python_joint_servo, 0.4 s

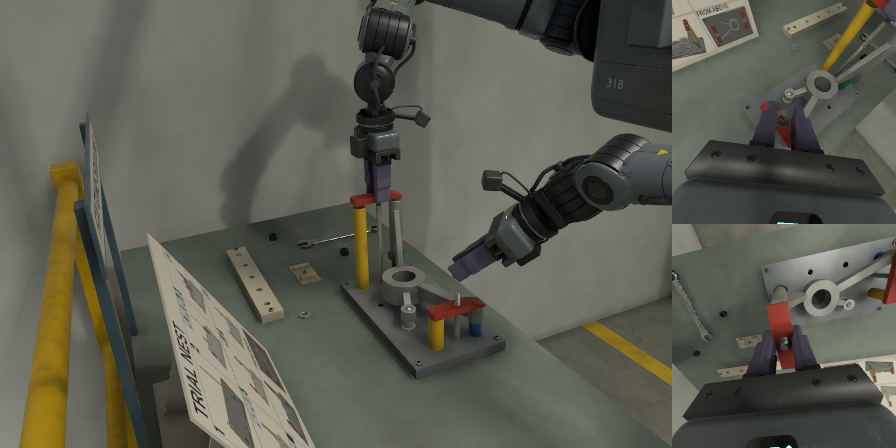R joints 115 36 -121 104 -70 16 155, 492 -217 213, 0 0 -100, 0 100 0, 25. L joints 75 45 -99 125 -28 -38 -83, 465 21 161, 53 -52 -67, -70 -71 0, 23. Torso joints 492. Camera 919 677 587, -32 -86 -40, -92 38 -6
right.servo_j([2.010, 0.634, -2.120, 1.813, -1.215, 0.273, 2.701])
right.gripper.move(0.025)
left.servo_j([1.313, 0.784, -1.723, 2.175, -0.493, -0.665, -1.441])
left.gripper.move(0.023)
torso.move(0.492)

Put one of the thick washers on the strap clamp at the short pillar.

right.servo_j([1.991, 0.630, -2.123, 1.805, -1.205, 0.259, 2.699])
right.gripper.move(0.038)
left.servo_j([1.314, 0.785, -1.722, 2.175, -0.493, -0.664, -1.442])
left.gripper.move(0.000)
